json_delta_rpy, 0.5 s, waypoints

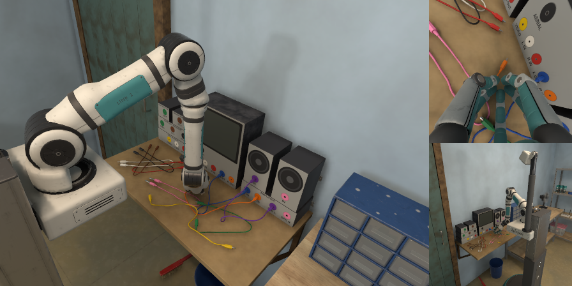R 539 9 56, 51 45 -73, 45 -87 -22, 15, tips 0 -16 147, 15 -5 147, 9 12 147, -9 13 147, -15 -5 147. Base. Camera -96 -623 853, 63 55 -55, 69 -72 7

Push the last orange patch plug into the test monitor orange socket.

{"arm": {"position": {"x": 46.7, "y": 43.6, "z": -15.8}, "rotation": {"roll": -0.2, "pitch": 0.0, "yaw": -1.6}, "index": {"index_x": -0.1, "index_y": 0.1, "index_z": 0.0}, "middle": {"middle_x": 0.0, "middle_y": -0.2, "middle_z": 0.1}, "ring": {"ring_x": 0.4, "ring_y": 0.0, "ring_z": 0.3}, "little": {"little_x": 0.1, "little_y": 0.1, "little_z": 0.0}}, "base": {"forward": 0.1, "left": 0.0, "turn_left": 0.0}}
